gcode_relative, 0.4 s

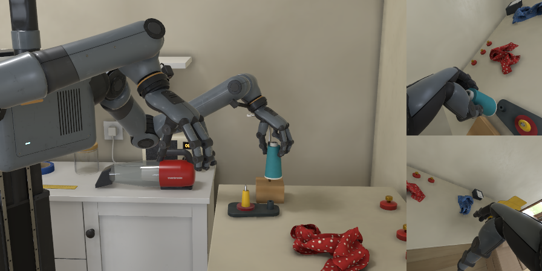R 505 25 340, 0 0 -100, 100 0 0, 96, tips 17 -13 122, 29 106 124, 6 107 125, -18 107 121. L 385 601 195, 0 0 -100, -99 -15 0, 34, tips 17 -22 123, 26 -72 124, 6 -72 124, -14 -43 56. Base. Camera 1125 -736 631, -58 77 -25, 80 60 -1

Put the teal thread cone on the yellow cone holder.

T2 G91 G1 X-48.8 Y-48.9 Z-2.3 A-0.1 B-0.1 C-13.2 S18.8
